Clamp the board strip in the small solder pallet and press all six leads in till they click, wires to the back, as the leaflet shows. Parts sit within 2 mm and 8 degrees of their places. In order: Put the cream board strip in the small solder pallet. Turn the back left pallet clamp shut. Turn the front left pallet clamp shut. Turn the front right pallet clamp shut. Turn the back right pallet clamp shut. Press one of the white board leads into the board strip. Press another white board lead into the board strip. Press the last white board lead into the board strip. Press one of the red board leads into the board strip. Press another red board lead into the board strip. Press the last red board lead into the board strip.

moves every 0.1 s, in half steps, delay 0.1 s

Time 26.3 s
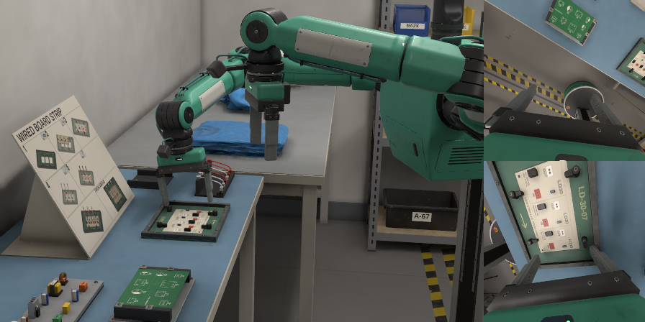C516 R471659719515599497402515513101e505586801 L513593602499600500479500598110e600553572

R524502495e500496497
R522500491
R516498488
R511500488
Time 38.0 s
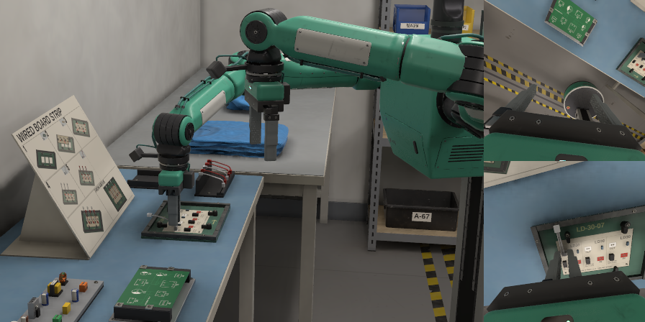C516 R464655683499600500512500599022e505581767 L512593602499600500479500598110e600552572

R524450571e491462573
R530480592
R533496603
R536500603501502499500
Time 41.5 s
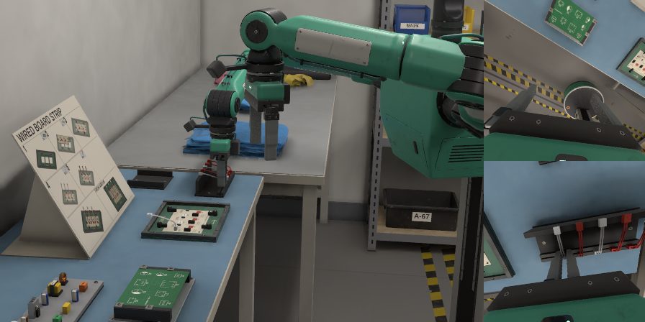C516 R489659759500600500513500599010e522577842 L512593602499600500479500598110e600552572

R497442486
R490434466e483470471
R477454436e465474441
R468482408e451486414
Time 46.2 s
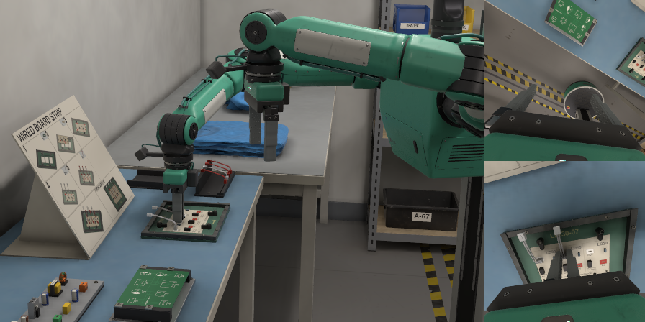C516 R465661696500600500512500599010e504584778 L512593602499600500479500598110e600552572

hold
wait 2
R503498503
hold
hold
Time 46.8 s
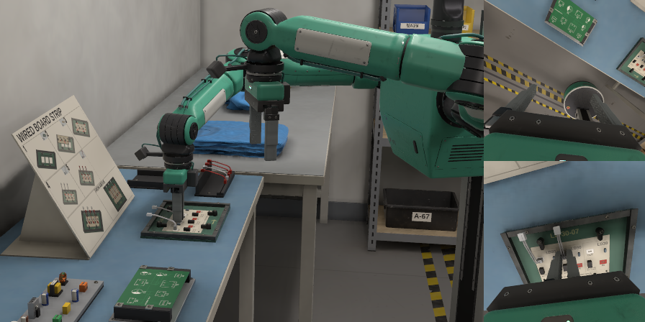C516 R465661696500600500512500599010e504584778 L512593602499600500479500598110e600552572

hold
R501498501500500500510
R501496501500500500504
R503496500
R503496500
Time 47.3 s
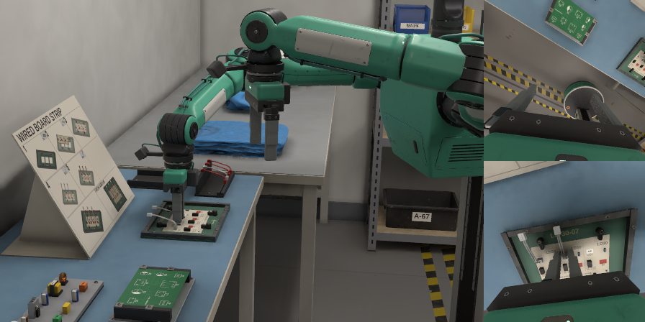C516 R465661696500600500512500599014e504584778 L512593602499600500479500598110e600552572

hold
hold
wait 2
R501476501
R503452506500500500508
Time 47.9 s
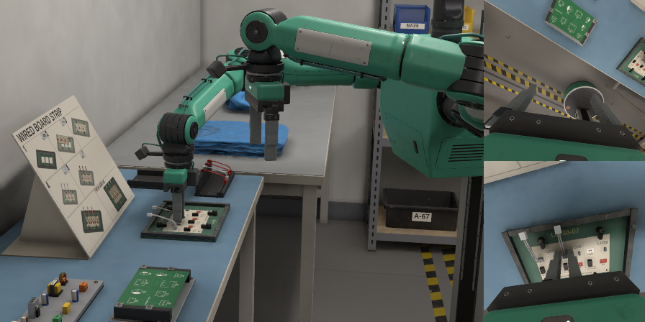C516 R465660696500600500512500599014e504583778 L512593602499600500479500598110e600552572

R508434527
R516434550
R526456578e504468582
R531482596e507482596
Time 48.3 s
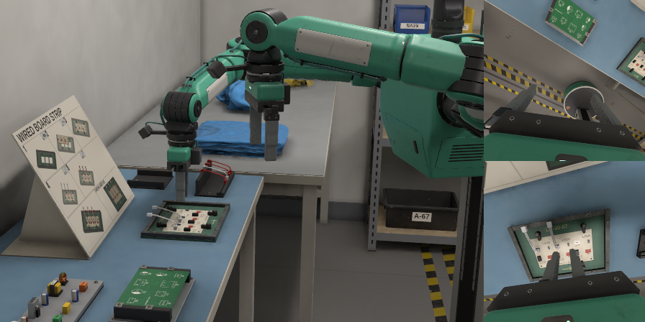C516 R469648705499600500512500599022e504576790 L512593602499600500479500598110e600552572

R534498605e513488601
R534500605
R534500605
R534500605500502500500
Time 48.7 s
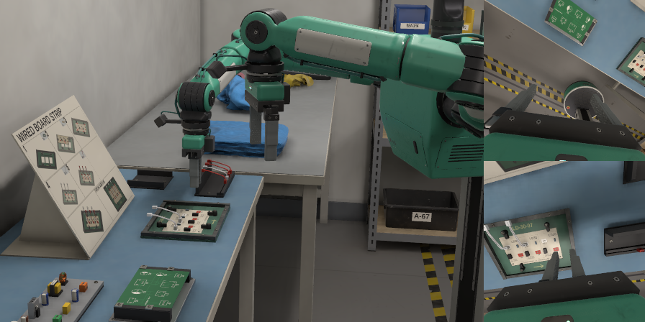C516 R476647727499600500512500599022e508574812 L512593602499600500479500598110e600552572

R536500606e536494597
R535500607
R535500607
R534500605
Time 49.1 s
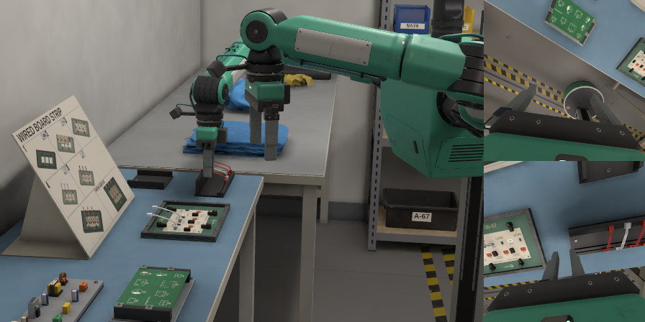C516 R483648749499600499513501599022e517573833 L512593602499600500479500598110e600552572

R534498605
R536500603e560504582
R531508591e554506566
R526516575501502499500e548508554
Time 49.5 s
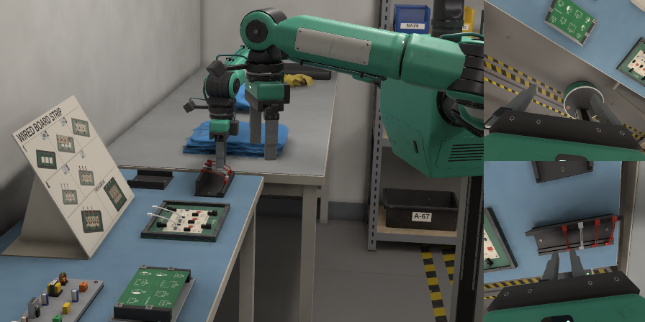C516 R490648770499600499513501599022e530574852 L512592602499600500479500598110e600552572

R516524542
R506524514
R501516501
hold
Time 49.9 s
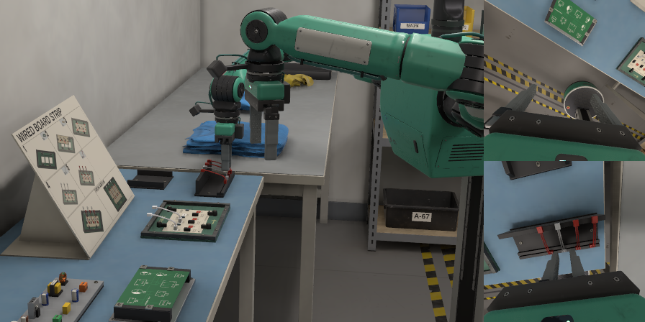C516 R492653775500600500513500599022e533576855 L512593602499600500479500598110e600552572

hold
hold
R500512500
R500528500
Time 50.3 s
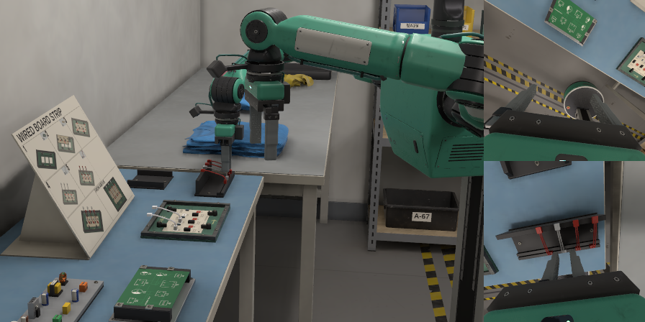C516 R492654775500600500514500599022e533577855 L512593602499600500479500598110e600552572

R501530501
R501522501
R501510501
hold
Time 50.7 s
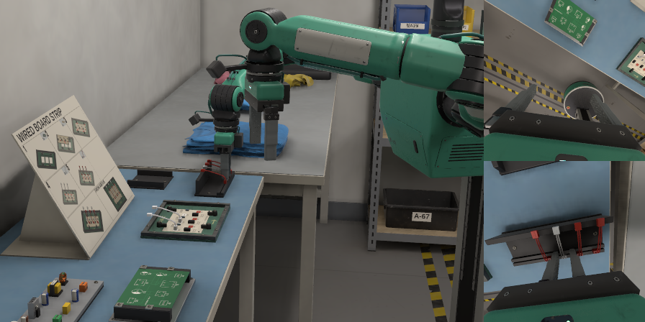C516 R491659775500600500514500599022e532579855 L512593602499600500479500598110e600552572

hold
R503498500500500500478
hold
hold
hold
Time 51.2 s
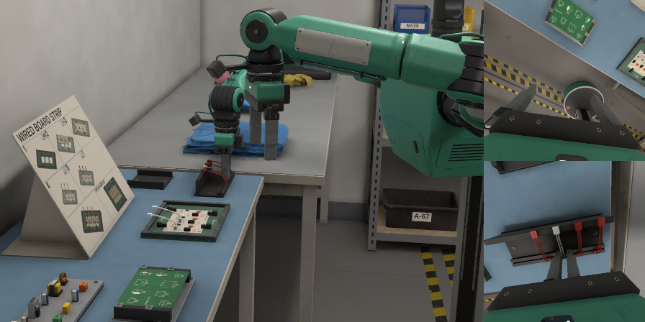C516 R492659775500600500514500599010e532579855 L512593602499600500479500598110e600552572

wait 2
R501486501
R501470499
R498448490
R492438476e487474485
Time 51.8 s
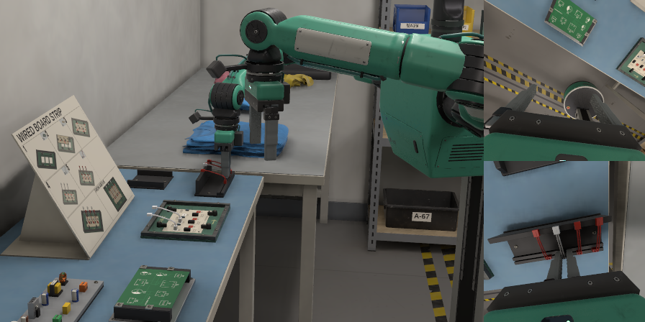C516 R492655775500600500514500599010e532577855 L512593602499600500479500598110e600552572

R482454448500498500500e464472459
R472478421
R466494404
R466498401
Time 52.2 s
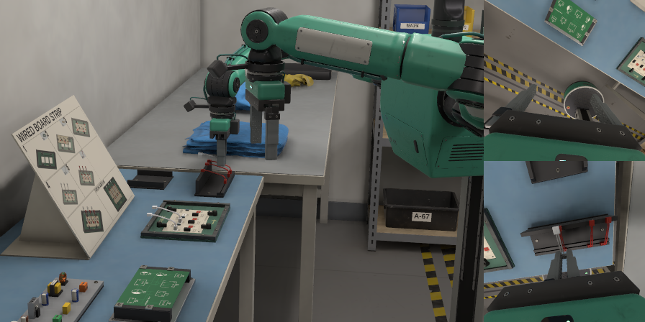C516 R487647762500600500513500599010e522573842 L512593602499600500479500598110e600552572

R467500402
R469500407e451500409
R467500405e456498409
R467500405e460504404
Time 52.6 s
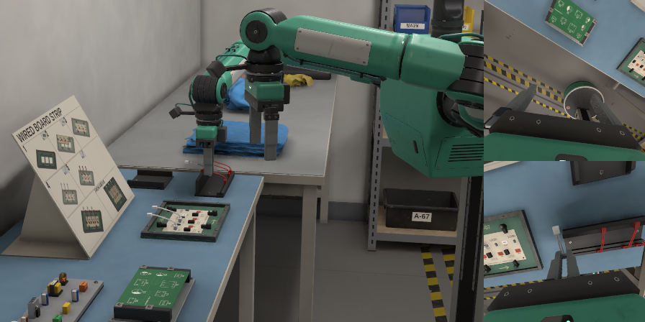C516 R479647742500600501513499599010e512573823 L512593602499600500479500598110e600552572

R467500405499498501500e466506404
R467502405
R466502407
R468508411
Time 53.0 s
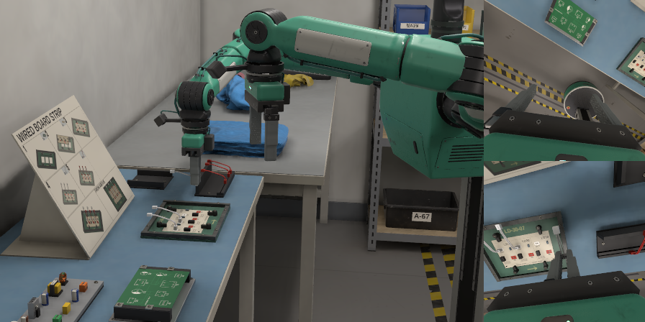C516 R472648721500600500512500599010e506575803 L512593602499600500479500598110e600552572

R477528436
R487546464
R495544487e498522476
R499530499
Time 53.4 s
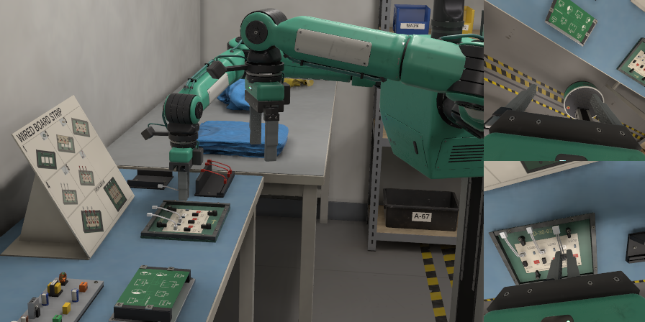C516 R467655709500600500512500599010e504580791 L512593602499600500479500598110e600552572

R500512503
R503504503
hold
hold
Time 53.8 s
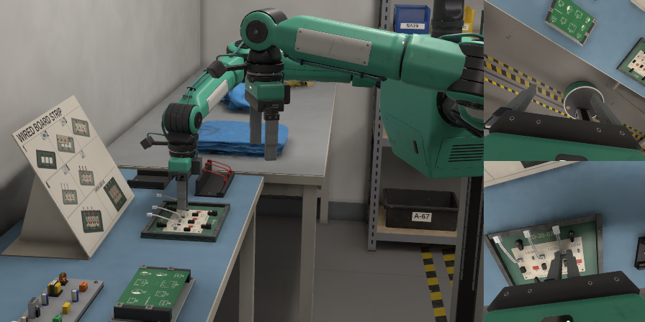C516 R467658708500600500512500599010e504581791 L512593602499600500479500598110e600552572

hold
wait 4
R503506503
R503514503
R503514503
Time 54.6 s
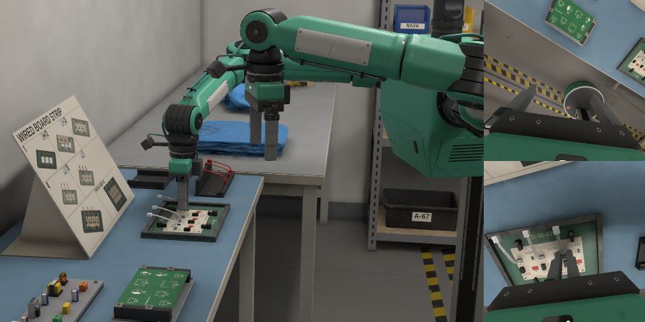C516 R467660709500600500512500599010e504582791 L512593602499600500479500598110e600552572

R500506503
R500500506
hold
R499500504
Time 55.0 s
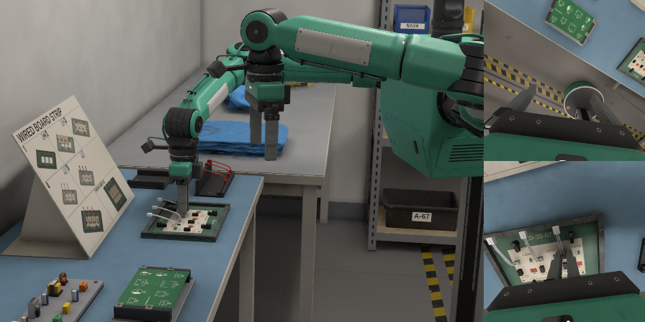C516 R467660709500600500512500599010e504582791 L513593602499600500479500598110e600552572

R499500499
R499500501
R500498506
R500498506
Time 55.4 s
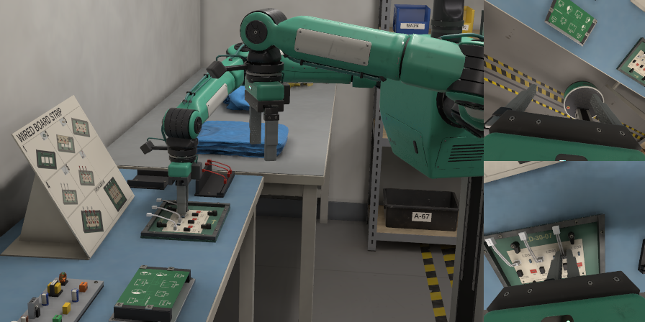C516 R467661709500600500512500599010e504582791 L512593602499600500479500598110e600552572

hold
hold
R501504501
R501510501
R501512501
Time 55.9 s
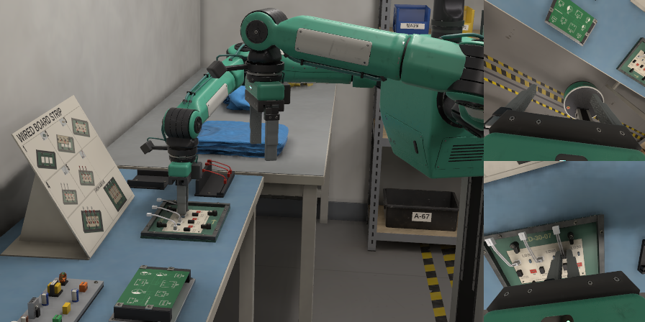C516 R467661709500600500512500599010e504583791 L513593602499600500479500598110e600552572

R501516501
hold
R501512501
R501504501
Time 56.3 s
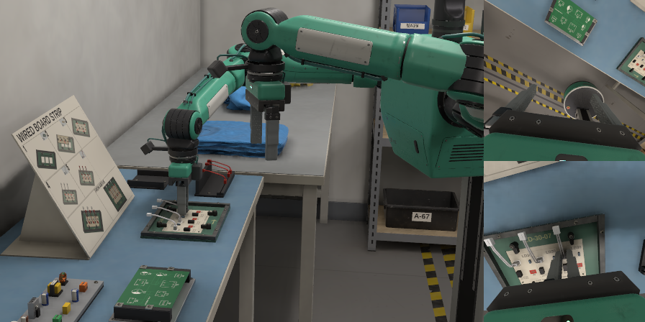C516 R467661709500600500512500599010e504583791 L513593602499600500479500598110e599552572

R501496501
hold
R501494501
hold
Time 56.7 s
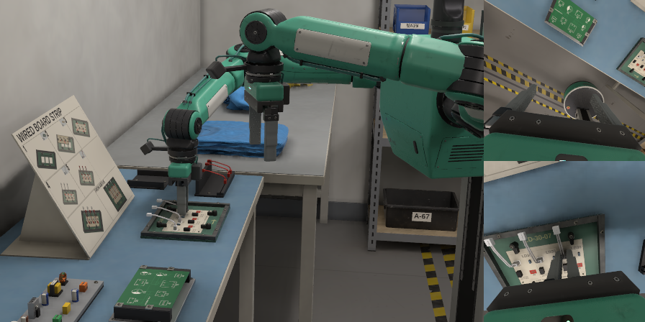C516 R467661709500600500512500599010e504583791 L512593602499600500479500598110e600552572

hold
R503496503499500499510
R503496503499500499504
hold
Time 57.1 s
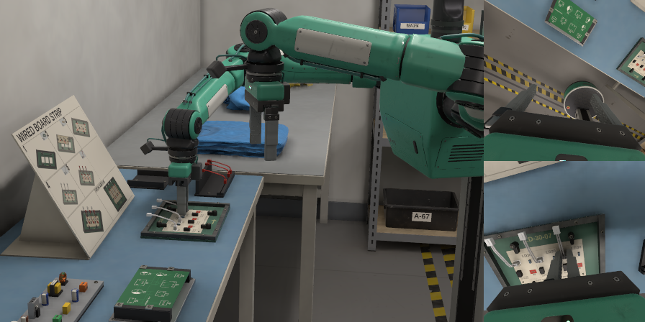C516 R467661709500600500512500599020e504583791 L512593602499600500479500598110e600552572

hold
hold
hold
hold
R501474501
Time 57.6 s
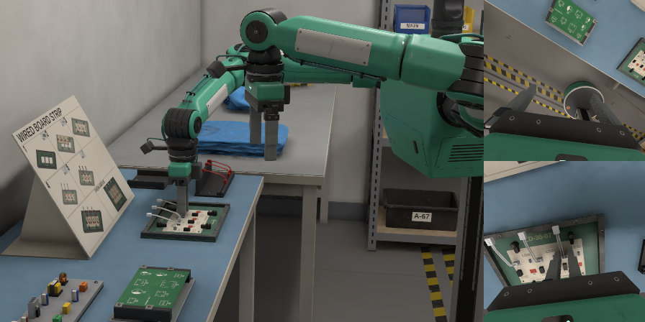C516 R467661709500600500512500599014e504583791 L512593602499600500479500598110e600552572

R503450506500500500508e502470504
R510434528
R524438554
R532458581
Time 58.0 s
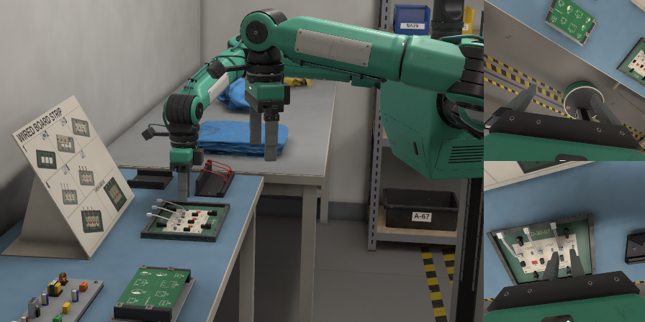C516 R469649714500600500512500599022e505576798 L512593602499600500479500598110e600552572

R538486597500502500500
R543500604e526494599
R544500606e533492600
R544498606e538494597
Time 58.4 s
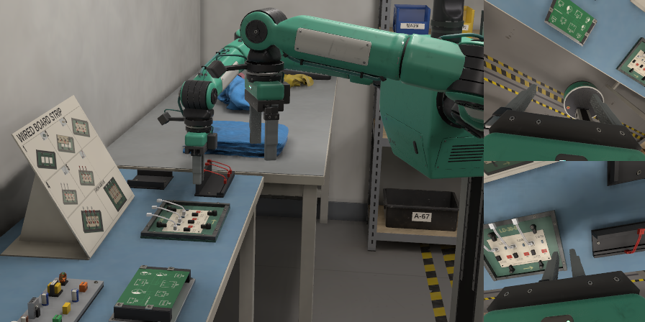C516 R477648735500600499513501599022e510573820 L512593602499600500479500598110e600552572

R543500607e544498594
R542500606
R541502603
R538508595
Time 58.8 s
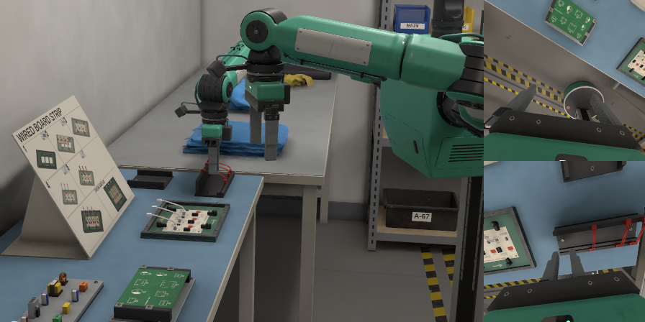C516 R486648757500600499513501599022e521573841 L512593602499600500479500598110e600552572

R533516579
R520522546
R508524515
R501516501
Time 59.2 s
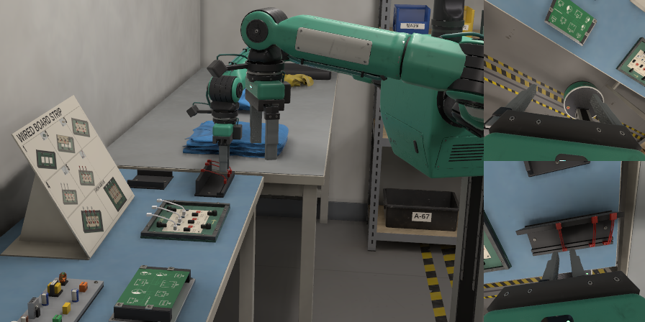C516 R491652767500600499513501599022e528576850 L513592602499600500479500598110e600552572

hold
hold
hold
R501514501
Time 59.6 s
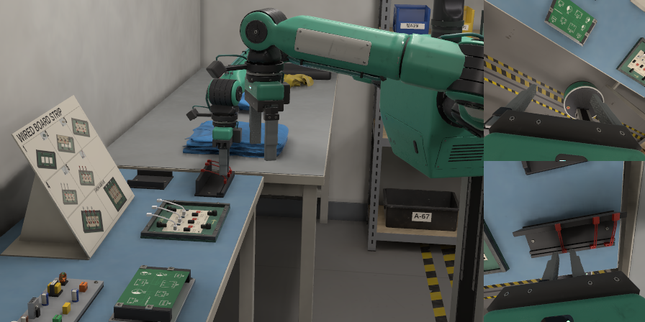C516 R491653767500600500513500599022e528576850 L512593602499600500479500598110e600552572

R500528500
R500532500e491508489
R500522500
R501510501
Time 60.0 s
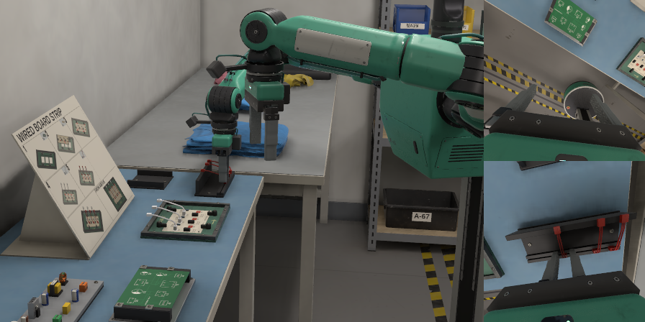C516 R490659767500600500513500599022e527578848 L512593602499600500479500598110e600552572

hold
hold
R503498500500502500478
hold
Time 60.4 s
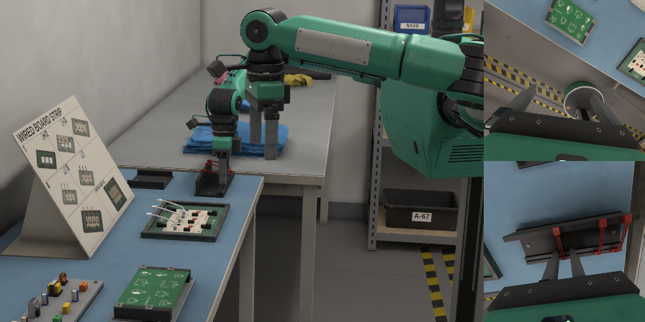C516 R490659767500600500513500599019e527578849 L512593602499600500479500598110e600552572

hold
hold
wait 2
R501482501
R501464499
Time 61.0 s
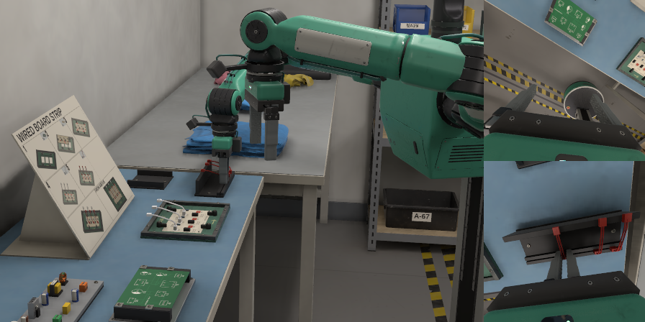C516 R490658767500600500513500599010e527578849 L512593602499600500479500598110e600552572

R498444485
R494434465
R486452433e459476444
R479482405500498500500e441486413
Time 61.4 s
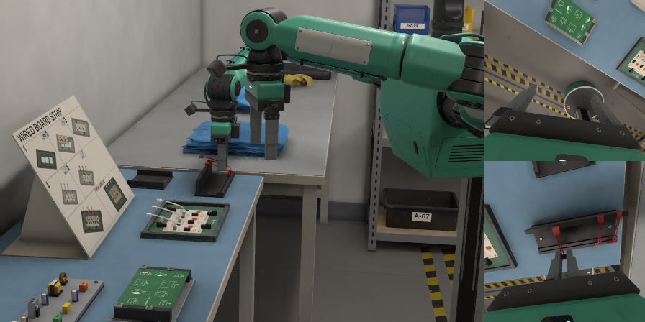C516 R489647760500600500514500599010e523573844 L513592602499600500479500598110e600552572

R475498391e437494399
R477500389
R478500391
R478500391
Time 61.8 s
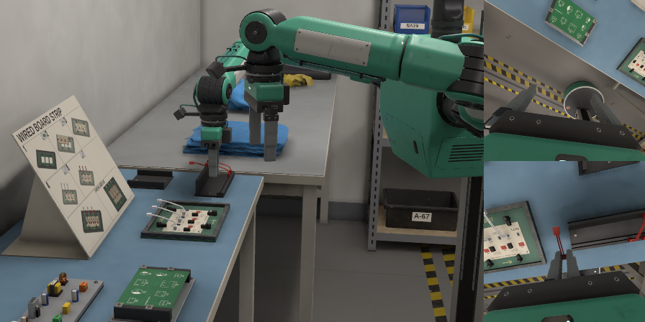C516 R483647737501600500513500599010e512573823 L512593602499600500479500598110e600552572

R477500389e464504394
R475500391e469504388
R477500392e477508389
R477500392499498501500e482514386
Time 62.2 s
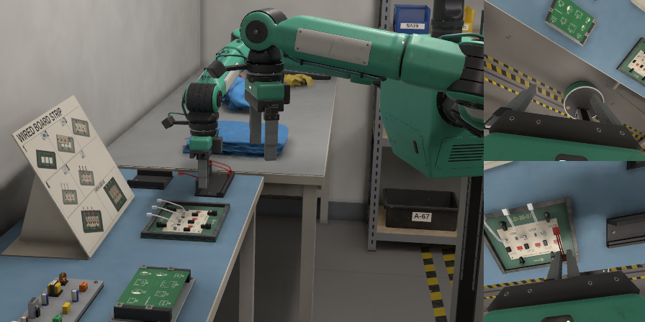C516 R478648713501600500513500599010e505574799 L512593602499600500479500598110e600552572

R475500394e489516387
R477506398e496518391
R484530420
R489550450
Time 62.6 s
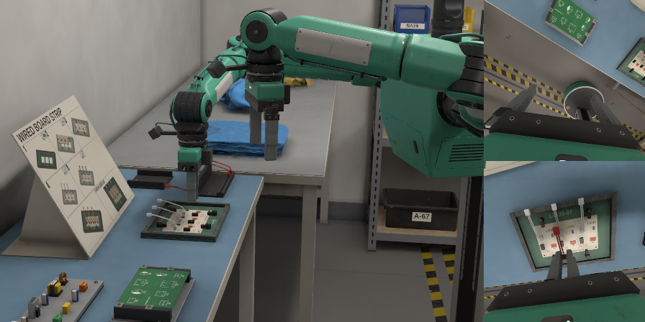C516 R473650692501600500512500599010e504578778 L512593602499600500479500598110e600552572

R493550480
R497534497
R500516503
R503504503
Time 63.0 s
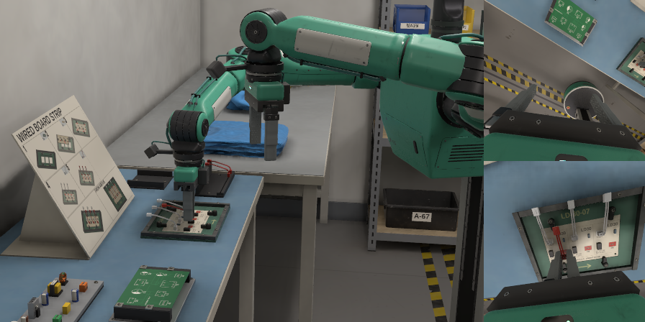C516 R472658689500600500512500599010e504583774 L512593602499600500479500598110e600552572

hold
hold
hold
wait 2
R501506501
